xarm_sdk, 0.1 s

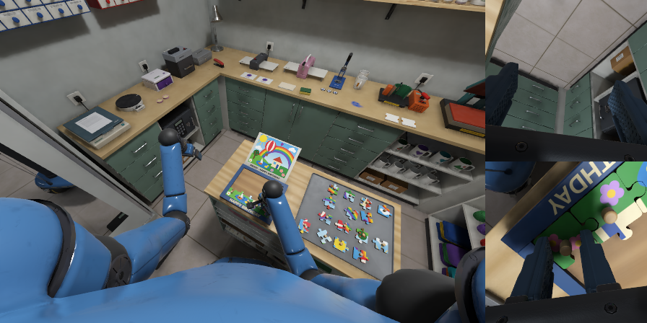R 392 -80 40, 0 0 -100, 83 56 0, 30. L 590 324 168, 35 -1 -94, 3 100 0, 94. Base. Camera 104 7 822, 59 6 -81, 9 -100 0
right.set_servo_cartesian([391.6, -79.6, 39.6, 179.9, 0.1, 124.1])
right.set_gripper_position(274)
left.set_servo_cartesian([590.3, 324.2, 168.3, 179.8, 20.2, 178.3])
left.set_gripper_position(850)
base.move(0.0, 0.0, 0.0)

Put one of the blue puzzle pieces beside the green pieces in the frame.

right.set_servo_cartesian([391.7, -79.6, 41.3, 179.9, 0.1, 124.1])
left.set_servo_cartesian([590.4, 324.2, 168.3, 179.8, 20.2, 178.3])
